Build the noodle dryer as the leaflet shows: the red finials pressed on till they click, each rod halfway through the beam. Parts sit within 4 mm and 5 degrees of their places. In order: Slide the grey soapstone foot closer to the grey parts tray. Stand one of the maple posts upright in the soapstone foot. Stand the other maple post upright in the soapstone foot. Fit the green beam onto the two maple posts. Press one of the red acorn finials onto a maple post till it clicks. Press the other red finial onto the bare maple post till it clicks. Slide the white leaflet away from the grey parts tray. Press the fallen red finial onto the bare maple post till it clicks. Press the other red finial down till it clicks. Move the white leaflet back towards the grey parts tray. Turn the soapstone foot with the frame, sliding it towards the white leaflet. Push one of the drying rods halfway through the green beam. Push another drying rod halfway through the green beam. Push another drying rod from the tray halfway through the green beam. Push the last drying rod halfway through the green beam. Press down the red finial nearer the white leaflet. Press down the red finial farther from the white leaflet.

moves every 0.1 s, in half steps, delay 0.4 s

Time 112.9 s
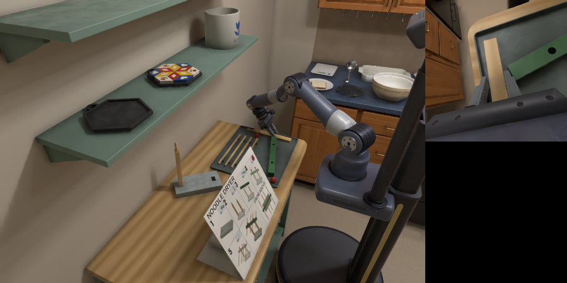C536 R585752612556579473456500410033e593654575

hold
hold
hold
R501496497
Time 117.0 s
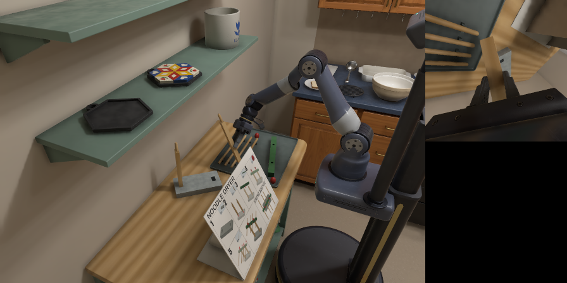C536 R515718539450574455534469411029e595614535

R451504450520512518500
R462510460517510513500
R473518472512508509500
R485524483508504505500
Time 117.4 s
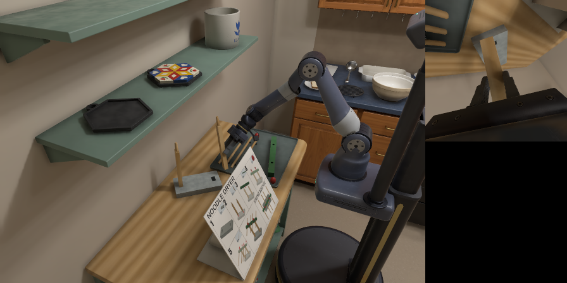C536 R504717529433565464533483407029e593614529

R495522491504502502500
R499512498
hold
R503498501
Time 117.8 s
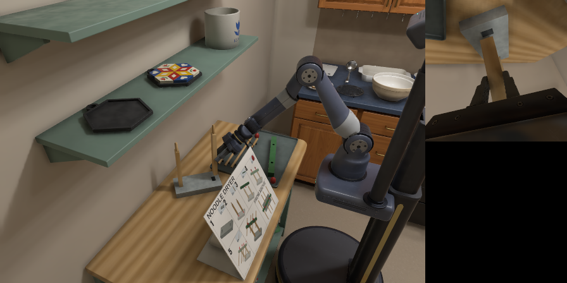C536 R494720519424561478526499404029e587616521

hold
hold
hold
hold
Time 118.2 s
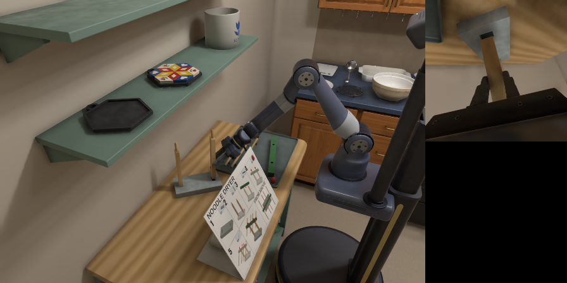C536 R493723519423561479526500403029e585618521

hold
R504496502
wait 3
R502502499
R501506497499502498500
R502508499
R503510501
R503512501
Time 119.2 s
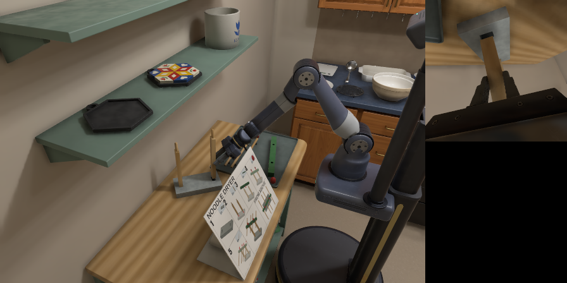C536 R494723519423561479526500403029e586617521

R501512502
R503516501
R503522501502500499500
R503524501
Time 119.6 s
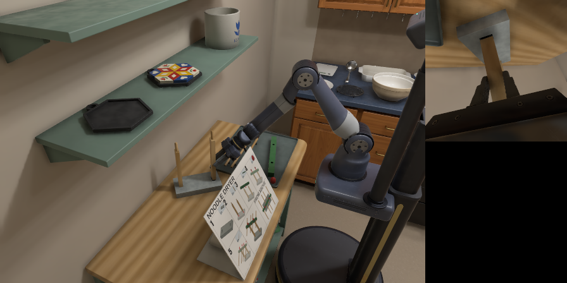C536 R494725519424562480525499403029e584619521

R503520501
R503512501
hold
hold
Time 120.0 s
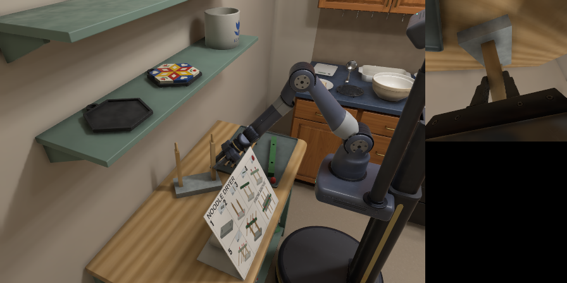C536 R493730518424562480525500403029e581622521

R503500501500500500516
hold
hold
hold
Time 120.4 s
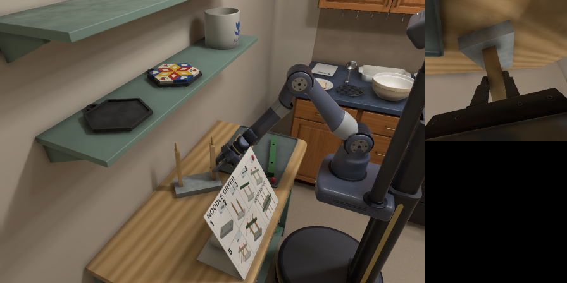C536 R493732518424562480525500403029e580623521

R503498501
hold
R511494503
R525488506
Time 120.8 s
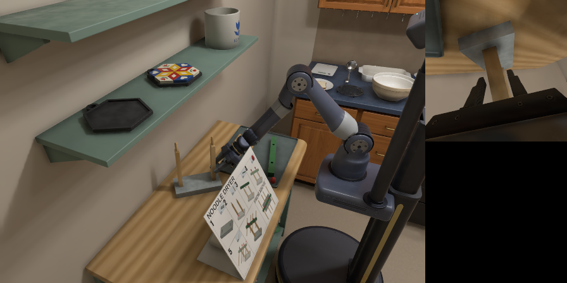C536 R493732518424562480525500403045e580623522

R541482510500498500500
R553480514499496498500
R557480517498494497500
R556486519499490494500
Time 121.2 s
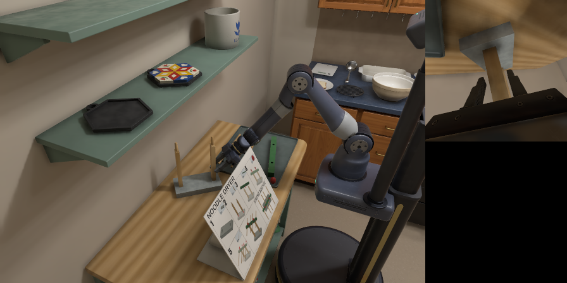C536 R496731519424562480525500403045e582622522

R554496519498486489500
R550504516499482487500
R548506517501480483497
R548506517503480482500
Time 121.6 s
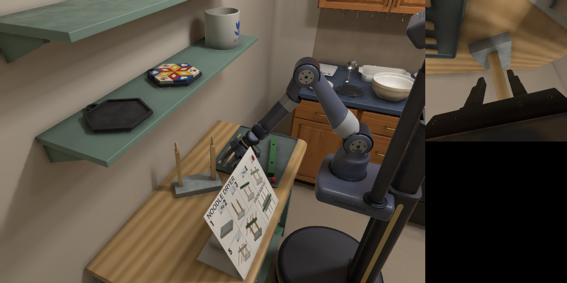C536 R507728523427564476530498404045e589616525

R549508519505480481500
R549510519508480479500
R550508521510480475500
R551508522514480473500
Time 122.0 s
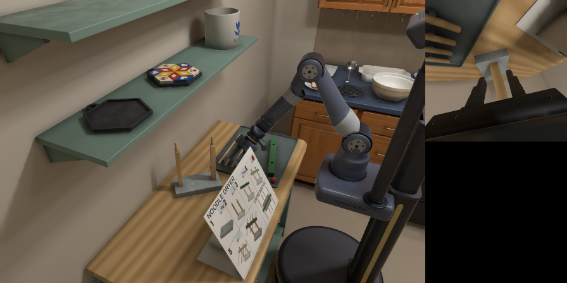C536 R517729526437571468541495409042e592614529

R550508524517480473500
R549508522519480474500
R546508521519482474500
R544508522522482475500
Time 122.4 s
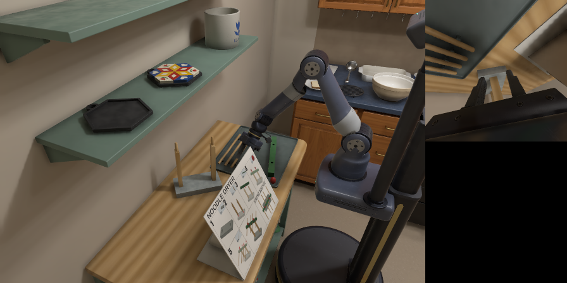C536 R527731531455582465553493415042e596612531

R542506523524482474500
R541506522525484475500
R539506521526486477500
R539504521526486477500
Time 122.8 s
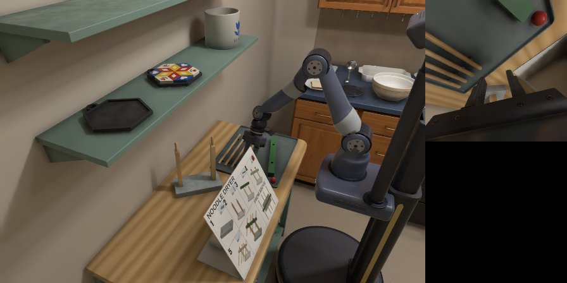C536 R539733536480595474564493423042e598611530

R537502522527484479500
R537502522529484478500
R534502521530486479500
R534502521531484481500
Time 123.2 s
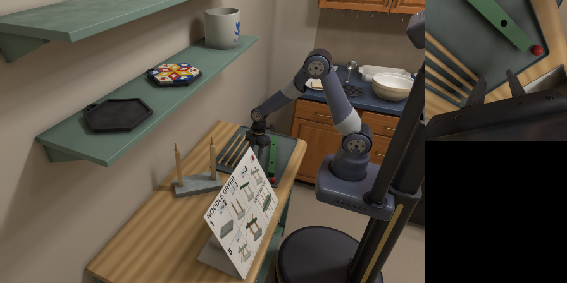C536 R547734541499600492571495430042e597610527

R534502521531484481500
R532500522529484482500
R531500523530482484500
R531500521528482485500
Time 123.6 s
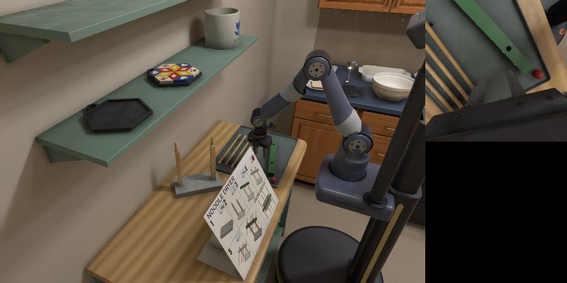C536 R553735546512599512577498437042e596610524

R531498521528482485500
R530498522529482487500
R527498521529480487500
R527498521529478487500
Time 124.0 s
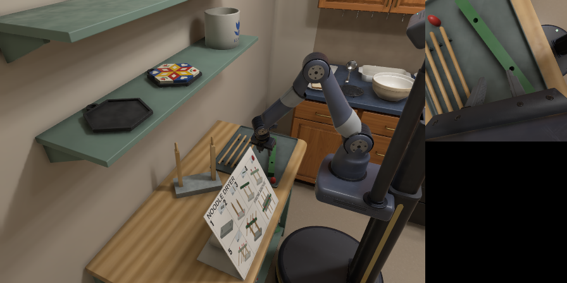C536 R560735550521591536585501447042e593611520

R527498521528478488500
R527496521526478489500
R522496517523480491500
R517498513517482494500
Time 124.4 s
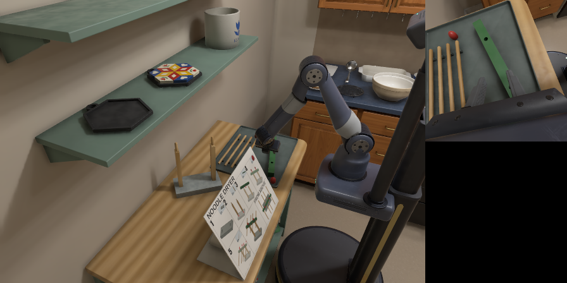C536 R566735555523578558592502460042e590613516

R512500509511488495500
hold
hold
hold
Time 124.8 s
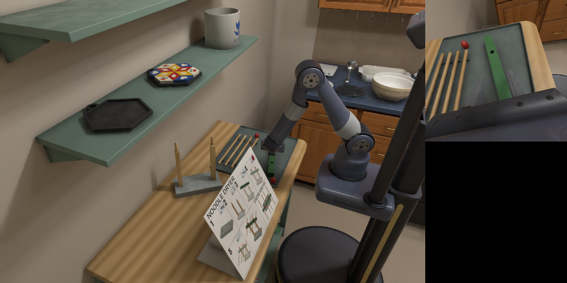C536 R571734559518564574597500476042e586616513

R502512503
R501528509
R500542512
R502548511
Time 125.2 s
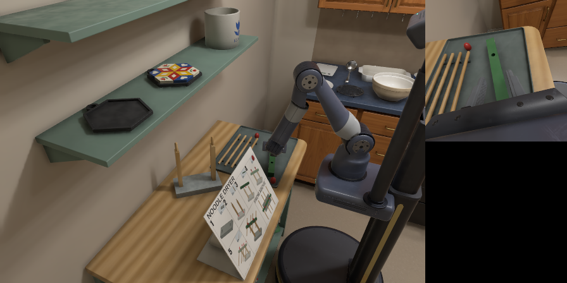C536 R572735560516562577598500479042e585617513

R502544508
R501538506
R502530503
R502522503
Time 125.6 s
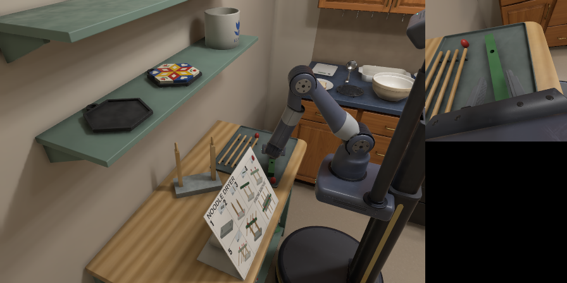C536 R571741561517562577598500479042e580621514

R502510503
R503502501
hold
R503498501500500500476
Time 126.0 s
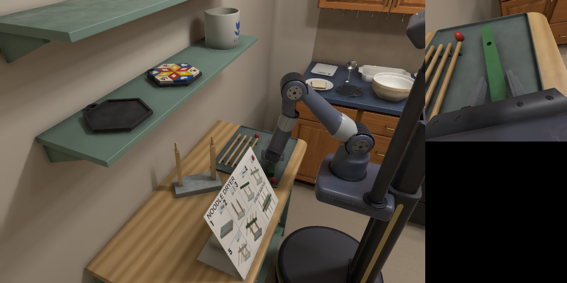C536 R572749562517562577598500479042e574629516

hold
hold
hold
hold
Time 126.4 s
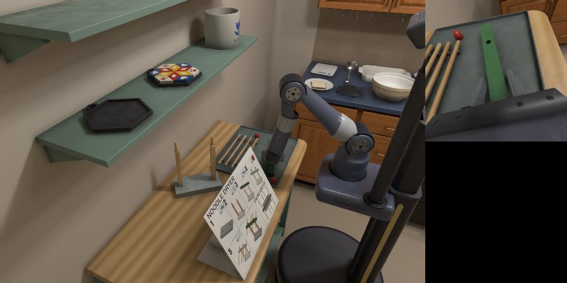C536 R572750563516562577598500479042e573630516

hold
R502496499
R502482499
R501464502
R501456502
R503458501
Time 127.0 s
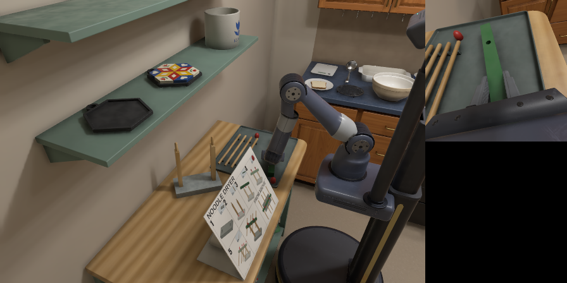C536 R572750563516562577598500479030e573630516

R502472499
hold
hold
hold
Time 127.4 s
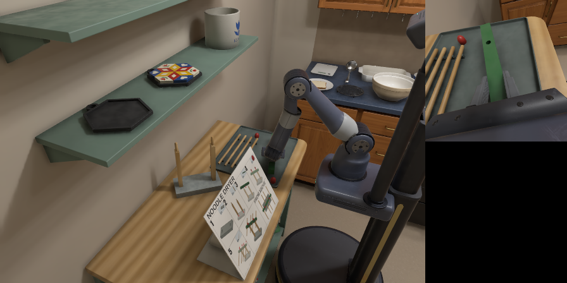C536 R572743563516562577598500479030e579623516

hold
hold
R491484496499492506500
R478468490496486509500
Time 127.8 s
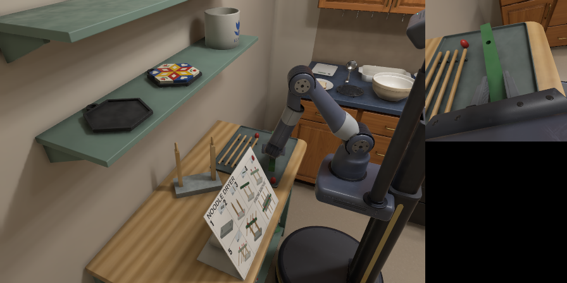C536 R572741563517562577598500479030e580622516

R466454483494478513500
R459446478493474516500
R455440476493472519500
R451436474493470519500
R449436475493468519500
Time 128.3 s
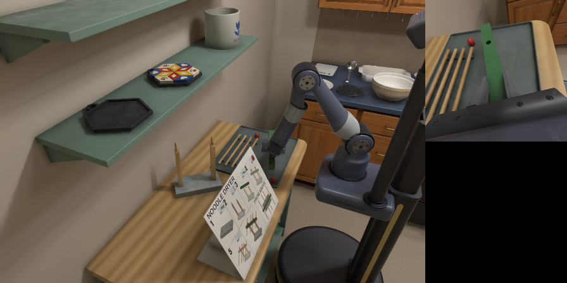C536 R568736561508564576599504486030e584618514

R448438473494468518500
R447440471495468519500
R447440471497466518500
R446438470498466515500
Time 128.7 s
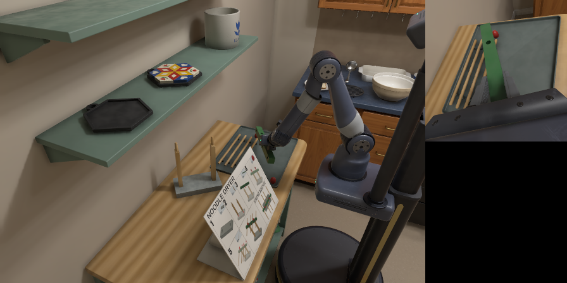C536 R557723555482568571598517508030e598607511

R445440468499466514500
R442440467499466514500
R440442467500464512500
R430452466504464510500
